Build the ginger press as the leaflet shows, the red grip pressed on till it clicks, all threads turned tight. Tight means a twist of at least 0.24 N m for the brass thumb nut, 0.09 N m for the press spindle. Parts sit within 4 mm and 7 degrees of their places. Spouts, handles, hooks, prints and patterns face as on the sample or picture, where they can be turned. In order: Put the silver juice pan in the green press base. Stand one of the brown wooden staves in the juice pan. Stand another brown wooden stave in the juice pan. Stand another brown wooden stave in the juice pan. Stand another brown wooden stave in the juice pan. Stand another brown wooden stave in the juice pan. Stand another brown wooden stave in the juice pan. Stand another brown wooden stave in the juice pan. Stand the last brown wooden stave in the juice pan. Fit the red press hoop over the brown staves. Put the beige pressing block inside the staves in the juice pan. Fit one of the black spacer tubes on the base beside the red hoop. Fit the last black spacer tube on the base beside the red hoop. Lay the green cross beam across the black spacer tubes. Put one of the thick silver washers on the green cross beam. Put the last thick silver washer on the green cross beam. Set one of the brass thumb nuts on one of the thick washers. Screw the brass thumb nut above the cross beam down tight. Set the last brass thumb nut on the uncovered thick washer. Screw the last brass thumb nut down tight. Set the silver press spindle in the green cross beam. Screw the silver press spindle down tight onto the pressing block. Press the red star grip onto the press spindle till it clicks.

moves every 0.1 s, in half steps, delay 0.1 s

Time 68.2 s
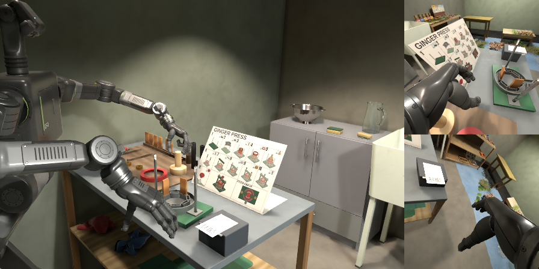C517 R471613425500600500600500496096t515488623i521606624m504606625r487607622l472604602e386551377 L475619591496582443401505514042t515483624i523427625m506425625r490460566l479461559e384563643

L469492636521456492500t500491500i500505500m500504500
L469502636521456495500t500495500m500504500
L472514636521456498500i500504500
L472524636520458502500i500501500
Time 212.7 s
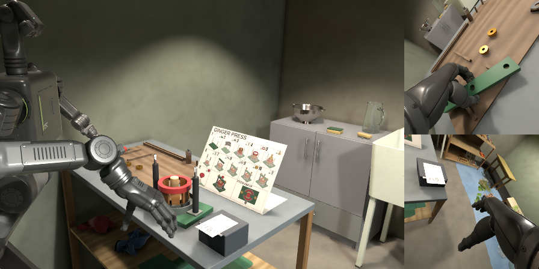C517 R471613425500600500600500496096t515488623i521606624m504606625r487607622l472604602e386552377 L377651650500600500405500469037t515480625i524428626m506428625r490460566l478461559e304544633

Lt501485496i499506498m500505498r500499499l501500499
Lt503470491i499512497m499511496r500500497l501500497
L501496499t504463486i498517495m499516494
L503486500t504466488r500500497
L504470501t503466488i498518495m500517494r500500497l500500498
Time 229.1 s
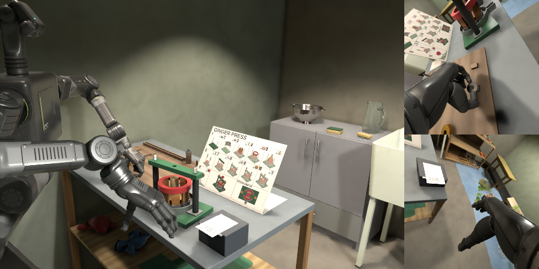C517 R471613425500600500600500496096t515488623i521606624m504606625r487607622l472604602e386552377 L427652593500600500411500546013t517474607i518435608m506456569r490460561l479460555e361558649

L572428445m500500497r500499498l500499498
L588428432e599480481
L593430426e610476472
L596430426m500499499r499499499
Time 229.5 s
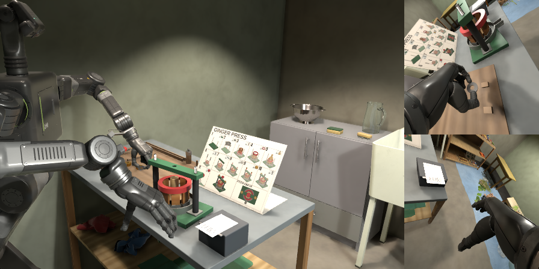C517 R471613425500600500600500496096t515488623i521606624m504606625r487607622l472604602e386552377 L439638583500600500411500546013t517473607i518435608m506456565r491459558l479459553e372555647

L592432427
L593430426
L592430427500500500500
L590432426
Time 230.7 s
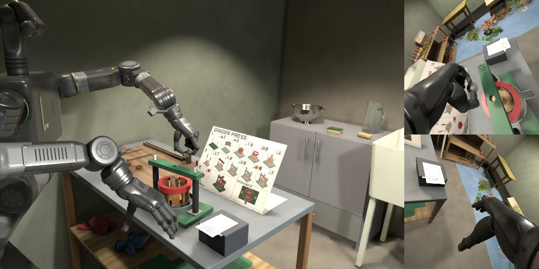C517 R471613425500600500600500496096t515488623i521606624m504606625r487607622l472604602e386552377 L490604530499600501411499546013t517473607i518435608m506455564r490459558l479459552e425538606

L534514438
L518528470
L507528490e508514480
L499520501e501506496
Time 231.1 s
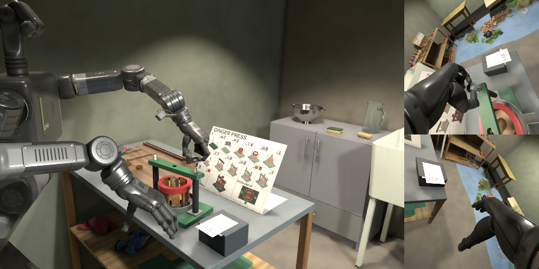C517 R471613425500600500600500496096t515488623i521606624m504606625r487607622l472604602e386552377 L498605516499600501411499546013t517473607i518435608m506455564r490459558l479459552e432541592

Le501500496
hold
hold
hold
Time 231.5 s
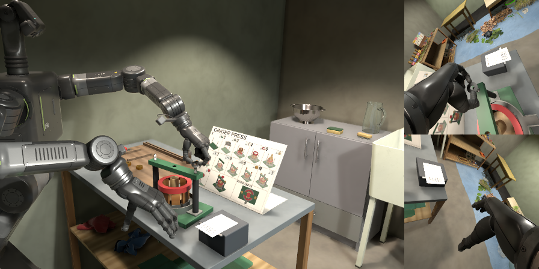C517 R471613425500600500600500496096t515488623i521606624m504606625r487607622l472604602e386552377 L498608516500600500411500546013t517473607i518435608m506455564r490459558l479459552e432542591

hold
hold
L496496504
L494496506
L496496504
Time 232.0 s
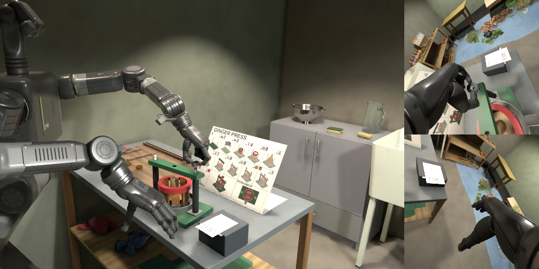C517 R471613425500600500600500496096t515488623i521606624m504606625r487607622l472604602e386552377 L498608516500600500411500546013t517473607i518435608m506455564r490459558l479459552e432542591

hold
hold
L499498501493500504500
L499496501486500509500
L500496506479500513500
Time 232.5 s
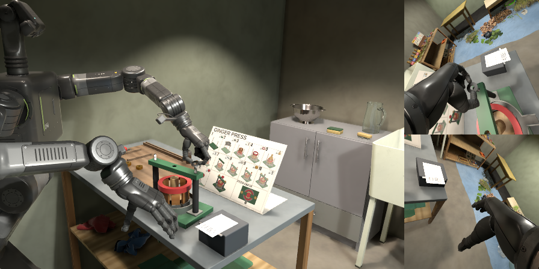C517 R471613425500600500600500496096t515488623i521606624m504606625r487607622l472604602e386552377 L498607516498600498411499546013t517473607i518435608m506455564r490459558l479459552e432542592

L500496506475500518500
L500498506471500519500
L502496504471500519500
L502496504475500515500
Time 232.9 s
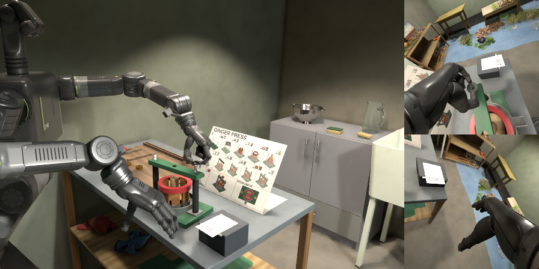C517 R471613425500600500600500496096t515488623i521606624m504606625r487607622l472604602e386552377 L498607516486597480412497547013t517473607i518435608m506455564r490459558l479459552e431548595

L499496501480500512500
L496498502
L497498503
hold
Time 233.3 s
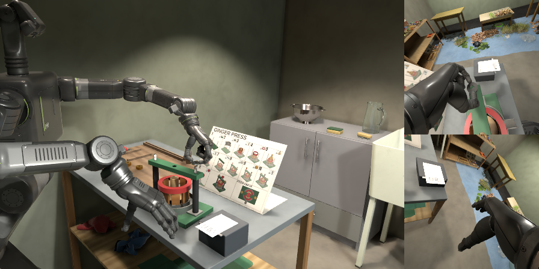C517 R471613425500600500600500496096t515488623i521606624m504606625r487607622l472604602e386552377 L498607516480593470412496547013t517473607i518435608m506455564r490459558l479459552e430554597

hold
L499500501
L499504501
L496508502500500497500
L496510502
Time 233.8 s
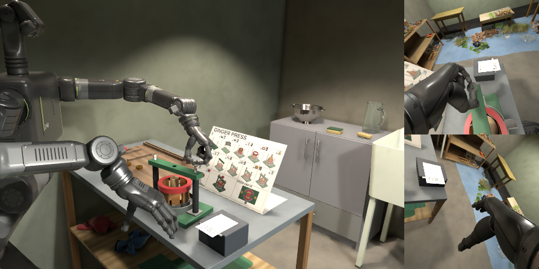C517 R471613425500600500600500496096t515488623i521606624m504606625r487607622l472604602e386552377 L498608516480593470412496547013t517473607i518435608m506455564r490459558l479459552e430554597

L497510503
L499510501
L499508501
L499506501
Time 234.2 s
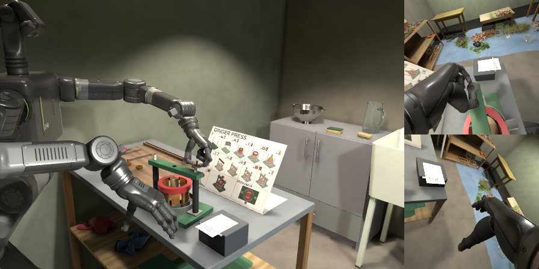C517 R471613425500600500600500496096t515488623i521606624m504606625r487607622l472604602e386552377 L498610516481593470412497547013t517473607i518435608m506455564r490459558l479459552e430555598

L497502503
hold
hold
hold
L499502501
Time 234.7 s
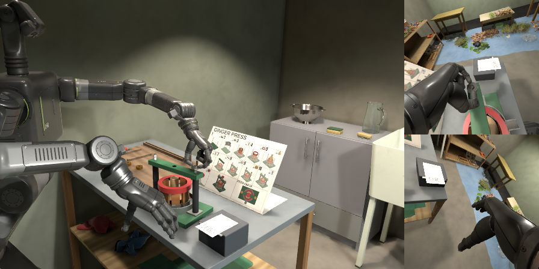C517 R471613425500600500600500496096t515488623i521606624m504606625r487607622l472604602e386552377 L498611516481593470412497547013t517473607i518435608m506455564r490459558l479459552e430556598

L499506501
L499514501
L497516503
L496516502
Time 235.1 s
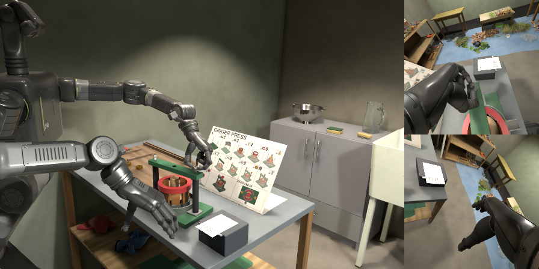C517 R471613425500600500600500496096t515488623i521606624m504606625r487607622l472604602e386552377 L498613516481593470412497547013t517473607i518435608m506455564r490459558l479459552e430557597

L496512502e500504497
Le500500497
L499500501
hold
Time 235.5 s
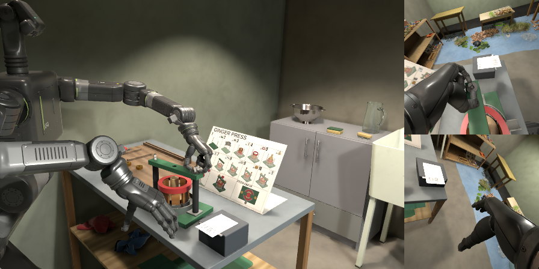C517 R471613425500600500600500496096t515488623i521606624m504606625r487607622l472604602e386551377 L497615516481593470412497547013t517473607i518435608m506455564r490459558l479459552e430558597

hold
Lt499497497i501505498r500499499
Le500510500
Le496532502
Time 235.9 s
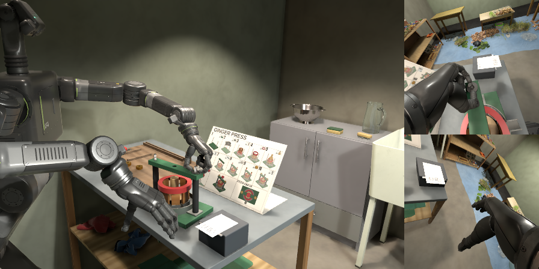C517 R471613425500600500600500496096t515488623i521606624m504606625r487607622l472604602e386551377 L498615516481593470412497547013t517473607i518435608m506455564r490458557l479459552e430558597

Le493552499
Le490558496
Le490560490
Le488562486
